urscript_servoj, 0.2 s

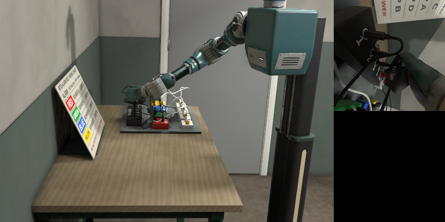R joints 2 65 -31 95 -11 -73 45, 427 -570 66, -19 -80 -57, 96 -27 7, 1, tips 17 34 106, 19 56 108, 7 44 66, -10 42 59, -22 40 54. Torso joints 810. Base. Camera 774 1261 591, -26 -92 -29, -97 26 3
servoj([0.0272, 1.1345, -0.5481, 1.6582, -0.1884, -1.2656, 0.7928])
rq_move(253)
set_thumb([0.017, 0.034, 0.106])
set_index([0.019, 0.056, 0.108])
set_middle([0.007, 0.044, 0.066])
set_ring([-0.010, 0.042, 0.059])
set_little([-0.022, 0.040, 0.054])
set_torso([0.810])
set_base([0.000, 0.000, 0.0000])

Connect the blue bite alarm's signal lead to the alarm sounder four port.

servoj([0.0322, 1.1269, -0.5505, 1.6499, -0.1933, -1.2613, 0.7905])
rq_move(254)
set_thumb([0.018, 0.037, 0.105])
set_index([0.020, 0.053, 0.106])
set_base([0.000, 0.000, 0.0001])
